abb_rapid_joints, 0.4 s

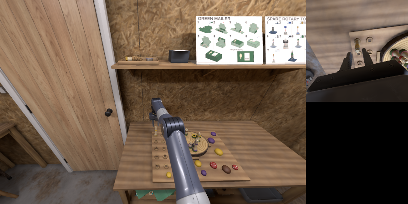R joints -10 69 25 0 87 0, 711 118 150, -1 0 -100, 18 -98 0, 33. Torso joints 508. Base. Camera 33 153 760, 87 -1 -49, -1 -100 0
MoveAbsJ [-10.2,68.5,24.8,0.2,86.9,0.0], vmax, fine, tool0;
g_MoveTo 33.2;
Set_torso [508.2];
Set_base [0.0,0.0,0.0];

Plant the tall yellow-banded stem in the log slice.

MoveAbsJ [-10.1,68.7,25.4,0.2,86.2,-0.1], vmax, fine, tool0;
Set_base [-0.2,0.2,0.0];
